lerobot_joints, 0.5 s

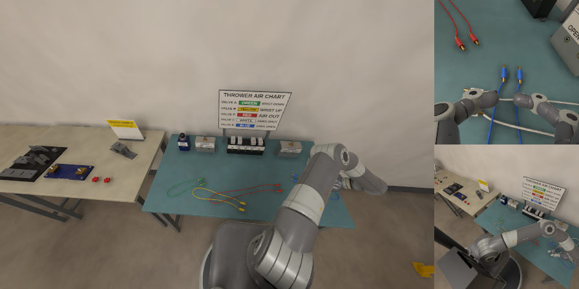R joints 30 80 -48 74 46 116 -117, 511 -378 65, 37 61 -71, 91 -38 15, 20, tips 0 -23 158, 30 124 157, 0 20 160, -30 124 157. Torso joints 869. Base. Head 6 49. Camera 18 164 916, 66 7 -75, 10 -99 0
{"j1.pos": 29.7, "j2.pos": 79.8, "j3.pos": -47.7, "j4.pos": 73.8, "j5.pos": 46.1, "j6.pos": 116.3, "j7.pos": -117.1, "grip.pos": 13, "thumb_x.pos": 0.0, "thumb_y.pos": -23.3, "thumb_z.pos": 157.8, "index_x.pos": 30.3, "index_y.pos": 124.4, "index_z.pos": 157.0, "middle_x.pos": 0.0, "middle_y.pos": 20.1, "middle_z.pos": 160.1, "ring_x.pos": -30.3, "ring_y.pos": 124.4, "ring_z.pos": 157.0, "t1.pos": 869.3, "forward.pos": 0.0, "left.pos": 0.0, "turn_left.pos": 0.0, "pan.pos": 5.9, "tilt.pos": 48.7}

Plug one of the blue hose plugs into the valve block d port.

{"j1.pos": 24.5, "j2.pos": 82.9, "j3.pos": -47.5, "j4.pos": 76.8, "j5.pos": 53.6, "j6.pos": 112.0, "j7.pos": -116.1, "grip.pos": 13, "thumb_x.pos": 0.0, "thumb_y.pos": -23.0, "thumb_z.pos": 157.7, "index_x.pos": 30.3, "index_y.pos": 125.3, "index_z.pos": 156.8, "middle_x.pos": 0.0, "middle_y.pos": 20.4, "middle_z.pos": 160.2, "ring_x.pos": -30.3, "ring_y.pos": 125.3, "ring_z.pos": 156.8, "t1.pos": 868.9, "forward.pos": 0.0, "left.pos": 0.0, "turn_left.pos": 0.0, "pan.pos": 5.7, "tilt.pos": 48.7}
